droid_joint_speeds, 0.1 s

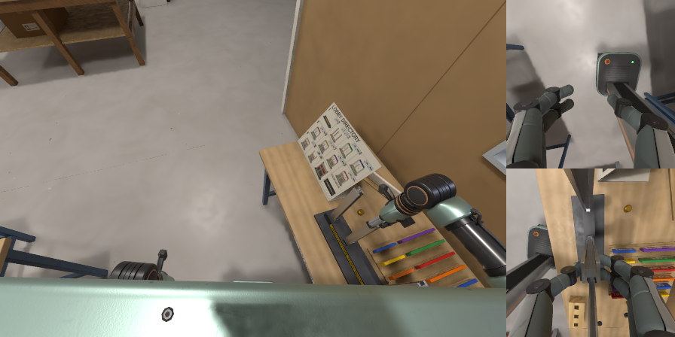R joints -18 53 117 50 -89 92, 343 -403 292, 0 0 -100, 32 -95 0, 18, tips 0 -17 145, 12 17 147, -12 18 146. L joints -51 4 139 1 -87 91, 152 251 241, 0 3 -100, -4 -100 -3, 49, tips 0 34 146, 12 -32 146, -12 -32 146. Torso joints 923. Base. Camera 122 0 942, 55 1 -83, 2 -100 0

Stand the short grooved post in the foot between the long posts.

[0.00, -0.11, -0.06, -0.10, 0.00, -0.08, 0.97, 0.000, 0.000, 0.000, 0.000, 0.000, 0.000, 0.000, 0.000, 0.000, 0.00, 0.00, 0.00, 0.00, 0.00, 0.00, 0.61, 0.000, 0.000, 0.000, 0.000, 0.000, 0.000, 0.000, 0.000, 0.000, 0.000, 0.000, 0.000, 0.00]
